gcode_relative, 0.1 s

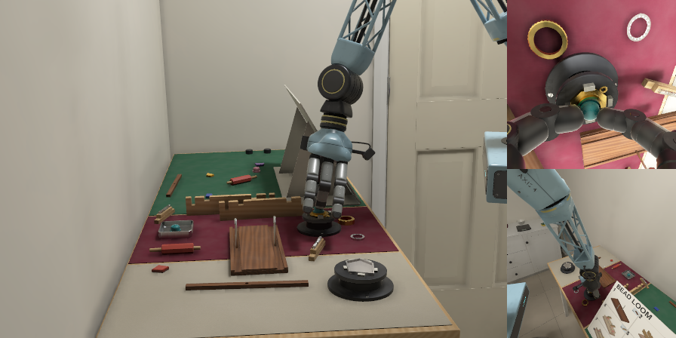R 522 216 52, 12 30 -95, -29 92 25, 13, tips 0 -20 158, 30 106 171, 0 16 161, -30 106 170. Base. Camera 226 1454 468, 33 -91 -25, -94 -33 -4

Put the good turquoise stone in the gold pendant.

G91 G1 X-0.1 Y0.4 Z-0.5 A-1.3 B-0.4 C-0.2 S0.0
